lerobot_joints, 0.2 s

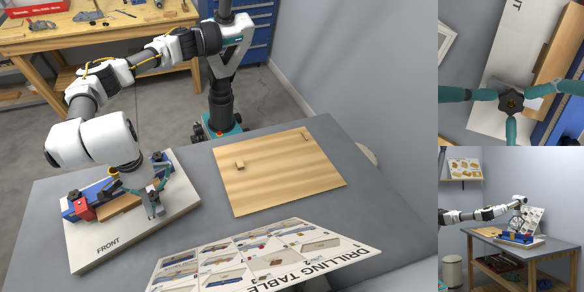R joints 118 59 -87 63 -91 105 3, 660 -465 74, -1 0 -100, -100 -2 1, 41, tips 0 -27 167, 24 13 168, -23 13 168. Torso joints 164. Base. Camera 963 -365 654, -57 20 -79, 36 93 -2
{"j1.pos": 117.6, "j2.pos": 59.2, "j3.pos": -87.4, "j4.pos": 62.9, "j5.pos": -90.8, "j6.pos": 105.1, "j7.pos": 2.6, "grip.pos": 23, "thumb_x.pos": 0.0, "thumb_y.pos": -26.8, "thumb_z.pos": 167.4, "index_x.pos": 23.7, "index_y.pos": 13.0, "index_z.pos": 167.8, "middle_x.pos": -23.0, "middle_y.pos": 13.5, "middle_z.pos": 167.6, "t1.pos": 164.2, "forward.pos": 0.0, "left.pos": 0.0, "turn_left.pos": 0.0}

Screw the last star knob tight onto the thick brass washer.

{"j1.pos": 118.4, "j2.pos": 59.2, "j3.pos": -88.8, "j4.pos": 63.0, "j5.pos": -90.2, "j6.pos": 104.6, "j7.pos": -35.3, "grip.pos": 23, "thumb_x.pos": 0.0, "thumb_y.pos": -26.8, "thumb_z.pos": 167.5, "index_x.pos": 23.8, "index_y.pos": 13.0, "index_z.pos": 167.9, "middle_x.pos": -23.0, "middle_y.pos": 13.4, "middle_z.pos": 167.7, "t1.pos": 164.4, "forward.pos": 0.0, "left.pos": 0.0, "turn_left.pos": 0.0}
